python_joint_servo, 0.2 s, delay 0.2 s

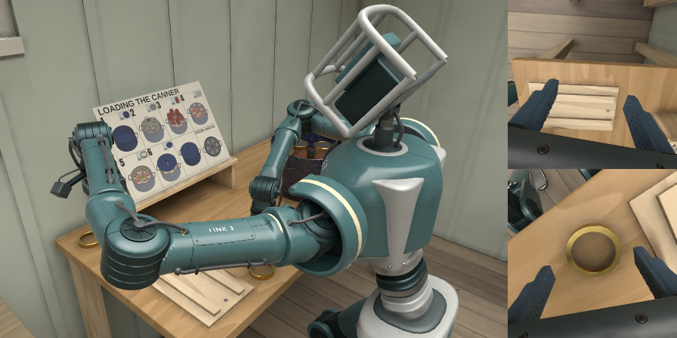R joints 96 1 -109 111 -91 70 130, 285 59 58, 0 -1 -100, 35 94 -1, 90. L joints 121 68 -106 95 102 -101 106, 440 398 261, 0 0 -100, 99 -17 0, 74. Torso joints 307. Base. Camera -247 755 765, 56 -69 -45, -77 -64 1
right.servo_j([1.677, 0.010, -1.903, 1.932, -1.586, 1.229, 2.261])
right.gripper.move(0.090)
left.servo_j([2.108, 1.190, -1.857, 1.653, 1.782, -1.767, 1.855])
left.gripper.move(0.074)
torso.move(0.307)
base.move(0.000, 0.000, 0.000)

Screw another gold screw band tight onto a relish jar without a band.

right.servo_j([1.665, 0.007, -1.915, 1.926, -1.601, 1.219, 2.256])
